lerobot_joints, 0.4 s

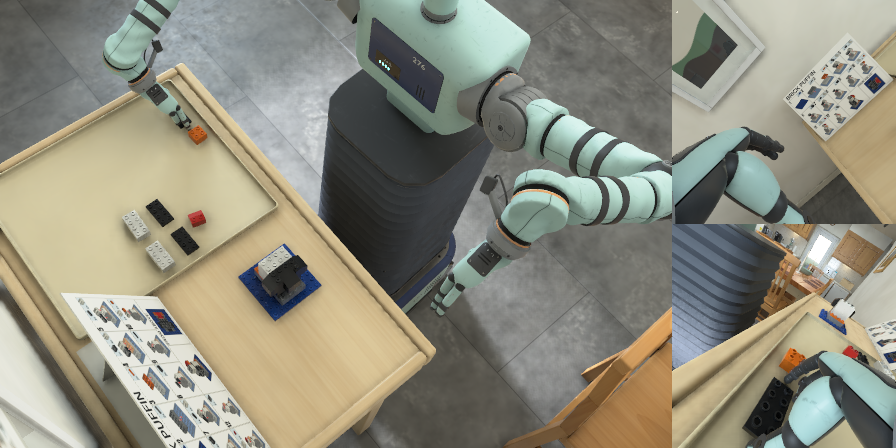R joints 37 73 -55 75 150 -89 -62, 374 -399 867, -24 2 -97, 7 100 0, 49, tips 14 -3 104, 13 80 104, 5 37 63. L joints 21 112 14 108 132 -93 56, 397 396 1288, 0 0 -100, -100 0 0, 81, tips 13 10 103, 18 -89 104, 3 -90 105. Torso joints 309. Base. Camera 876 514 2324, -36 -28 -89, -72 69 7
{"right_j1.pos": 36.5, "right_j2.pos": 73.2, "right_j3.pos": -54.6, "right_j4.pos": 75.0, "right_j5.pos": 150.5, "right_j6.pos": -88.9, "right_j7.pos": -61.7, "right_grip.pos": 60, "right_thumb_x.pos": 14.3, "right_thumb_y.pos": -2.8, "right_thumb_z.pos": 103.7, "right_index_x.pos": 12.9, "right_index_y.pos": 80.2, "right_index_z.pos": 104.3, "right_middle_x.pos": 5.3, "right_middle_y.pos": 36.6, "right_middle_z.pos": 62.6, "left_j1.pos": 20.6, "left_j2.pos": 111.7, "left_j3.pos": 13.9, "left_j4.pos": 107.8, "left_j5.pos": 132.0, "left_j6.pos": -92.6, "left_j7.pos": 55.8, "left_grip.pos": 100, "left_thumb_x.pos": 12.7, "left_thumb_y.pos": 10.3, "left_thumb_z.pos": 103.3, "left_index_x.pos": 17.8, "left_index_y.pos": -89.0, "left_index_z.pos": 104.3, "left_middle_x.pos": 3.5, "left_middle_y.pos": -89.5, "left_middle_z.pos": 105.3, "t1.pos": 308.5, "forward.pos": 0.0, "left.pos": 0.0, "turn_left.pos": 0.0}

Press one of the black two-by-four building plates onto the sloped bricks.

{"right_j1.pos": 36.2, "right_j2.pos": 72.8, "right_j3.pos": -54.7, "right_j4.pos": 74.5, "right_j5.pos": 150.5, "right_j6.pos": -88.8, "right_j7.pos": -62.3, "right_grip.pos": 48, "right_thumb_x.pos": 13.3, "right_thumb_y.pos": 4.4, "right_thumb_z.pos": 95.7, "right_index_x.pos": 12.9, "right_index_y.pos": 73.4, "right_index_z.pos": 95.6, "right_middle_x.pos": 4.5, "right_middle_y.pos": 36.6, "right_middle_z.pos": 62.2, "left_j1.pos": 20.6, "left_j2.pos": 111.7, "left_j3.pos": 13.9, "left_j4.pos": 107.7, "left_j5.pos": 132.1, "left_j6.pos": -92.7, "left_j7.pos": 55.8, "left_grip.pos": 100, "left_thumb_x.pos": 12.7, "left_thumb_y.pos": 10.3, "left_thumb_z.pos": 103.3, "left_index_x.pos": 17.8, "left_index_y.pos": -89.0, "left_index_z.pos": 104.3, "left_middle_x.pos": 3.5, "left_middle_y.pos": -89.5, "left_middle_z.pos": 105.3, "t1.pos": 308.2, "forward.pos": 0.0, "left.pos": 0.0, "turn_left.pos": 0.0}
